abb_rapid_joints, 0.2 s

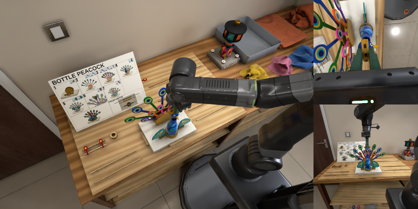R joints -48 13 90 0 76 138, 371 245 274, 1 1 -100, -100 0 -1, 14. Torso joints 377. Base. Camera 62 513 944, 46 -27 -85, -48 -88 2
MoveAbsJ [-47.6,13.0,90.0,0.1,76.5,137.9], vmax, fine, tool0;
g_MoveTo 13.8;
Set_torso [376.6];
Set_base [0.0,0.0,0.0];

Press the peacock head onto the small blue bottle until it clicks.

MoveAbsJ [-47.8,13.0,90.2,-0.2,76.7,138.0], vmax, fine, tool0;
g_MoveTo 0.2;
Set_base [-0.1,0.1,0.0];
